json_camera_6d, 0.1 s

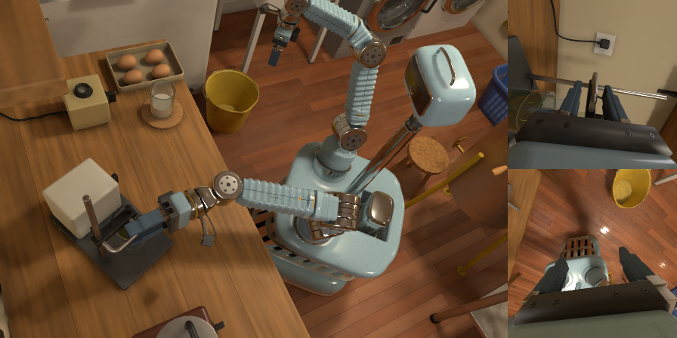R 80 -397 1435, -20 48 85, 32 -79 52, 94. L -250 134 879, -82 40 -41, 20 -48 -85, 40. Camera 1936, 20 -48 -85
{"right": {"position": [0.080, -0.397, 1.435], "rotation": [-0.926, -0.378, -0.002, 0.322, -0.791, 0.521], "gripper": 0.094}, "left": {"position": [-0.250, 0.134, 0.879], "rotation": [0.539, 0.780, -0.318, 0.197, -0.483, -0.853], "gripper": 0.040}}

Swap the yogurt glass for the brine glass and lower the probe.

{"right": {"position": [0.080, -0.397, 1.436], "rotation": [-0.926, -0.378, -0.003, 0.321, -0.790, 0.521], "gripper": 0.094}, "left": {"position": [-0.239, 0.127, 0.883], "rotation": [0.539, 0.780, -0.318, 0.197, -0.484, -0.853], "gripper": 0.040}}
